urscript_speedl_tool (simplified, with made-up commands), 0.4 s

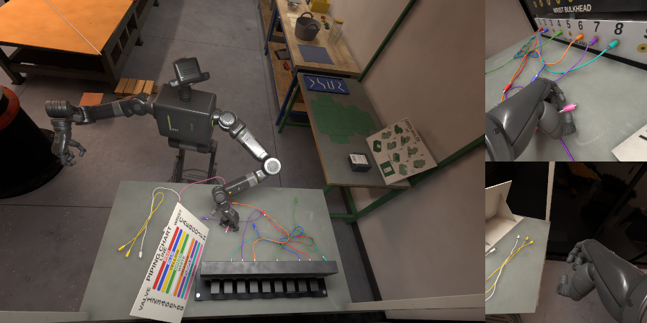R -583 893 552, 34 93 -10, -29 0 -96, 14, tips 18 26 106, 17 68 108, 6 44 74, -10 40 66, -22 40 59. L 102 1202 382, -13 93 -33, -93 0 37, 15, tips 17 -26 107, 17 -67 108, 7 -44 74, -10 -40 66, -21 -39 59. Base. Camera 2057, 12 81 57, 99 -15 0

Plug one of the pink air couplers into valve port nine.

right: speedl(in_tool([0.000, -0.001, 0.000, 0.00, 0.00, 0.00]), a=5)
right: rq_move(216)
right: set_thumb([0.000, 0.000, 0.000])
right: set_index([0.000, 0.000, 0.000])
right: set_middle([0.000, 0.000, 0.000])
right: set_ring([0.000, 0.000, 0.000])
right: set_little([0.000, 0.000, 0.000])
left: speedl(in_tool([-0.006, -0.003, 0.015, 0.00, 0.00, 0.00]), a=5)
left: rq_move(216)
left: set_thumb([0.000, 0.000, 0.000])
left: set_index([0.000, 0.000, 0.000])
left: set_middle([0.000, 0.000, 0.000])
left: set_ring([0.000, 0.000, 0.000])
left: set_little([0.000, 0.000, 0.000])
set_base([0.000, 0.000, 0.000])
